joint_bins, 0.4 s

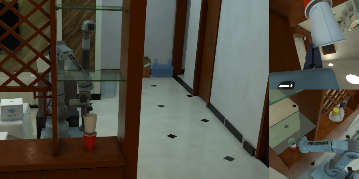R joints -35 -3 -3 126 -74 35 85, 471 149 1170, 76 -7 -65, 16 98 9, 2. Torso joints 518. Base. Camera 2190 67 1839, -94 19 -29, 18 98 5

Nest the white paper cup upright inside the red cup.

133 148 123 136 120 104 155 0 128 128 128 128
